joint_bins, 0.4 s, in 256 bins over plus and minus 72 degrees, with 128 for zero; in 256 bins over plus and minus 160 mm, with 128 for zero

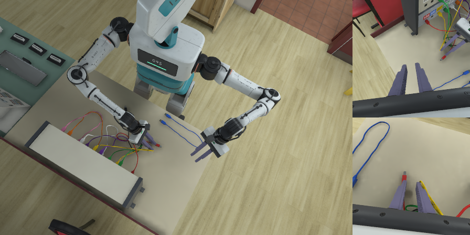R joints 80 16 -103 94 83 -39 -11, 427 120 809, 5 58 -81, 100 -2 4, 27. L joints 85 88 -67 118 99 -76 -1, 445 343 1030, 43 -27 -86, -54 -84 0, 24. Torso joints 336. Base. Camera 760 217 2099, -39 -3 -92, -39 91 13

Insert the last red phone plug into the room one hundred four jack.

131 129 130 132 129 125 130 48 128 128 128 128 128 128 128 47 128 128 128 128
